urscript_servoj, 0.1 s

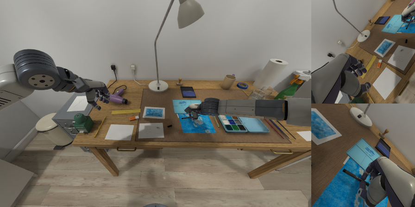R joints 95 49 -120 103 -133 43 -109, 591 -224 30, 0 0 -100, 99 13 0, 0, tips 17 35 106, 19 53 108, 6 45 65, -10 42 58, -22 41 52. L joints 85 68 -65 128 79 -77 37, 471 222 262, 0 -1 -100, -92 38 -1, 27, tips 15 -26 124, 21 -67 125, 4 -68 125, -12 -68 121, -28 -70 109. Torso joints 612. Base. Head 0 43. Camera 133 0 578, 73 0 -68, 0 -100 0
servoj([1.6504, 0.8571, -2.1018, 1.7984, -2.3243, 0.7507, -1.8982]) # right
rq_move(255) # right
set_thumb([0.017, 0.035, 0.106]) # right
set_index([0.019, 0.053, 0.108]) # right
set_middle([0.006, 0.045, 0.065]) # right
set_ring([-0.010, 0.042, 0.058]) # right
set_little([-0.022, 0.041, 0.052]) # right
servoj([1.4834, 1.1892, -1.1328, 2.2281, 1.3755, -1.3473, 0.6541]) # left
rq_move(184) # left
set_thumb([0.015, -0.026, 0.124]) # left
set_index([0.021, -0.067, 0.125]) # left
set_middle([0.004, -0.068, 0.125]) # left
set_ring([-0.012, -0.068, 0.121]) # left
set_little([-0.028, -0.070, 0.109]) # left
set_torso([0.612])
set_base([0.000, 0.000, 0.0000])
set_head([0.0007, 0.7502])

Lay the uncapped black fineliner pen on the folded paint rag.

servoj([1.7526, 0.8946, -2.0864, 1.8682, -2.2126, 0.8105, -1.9751]) # right
set_thumb([0.017, 0.038, 0.104]) # right
set_index([0.020, 0.048, 0.105]) # right
set_ring([-0.010, 0.041, 0.058]) # right
set_little([-0.021, 0.040, 0.053]) # right
servoj([1.4836, 1.1902, -1.1324, 2.2297, 1.3756, -1.3474, 0.6548]) # left
set_index([0.021, -0.068, 0.125]) # left
set_little([-0.028, -0.069, 0.110]) # left
set_head([-0.0004, 0.7504])
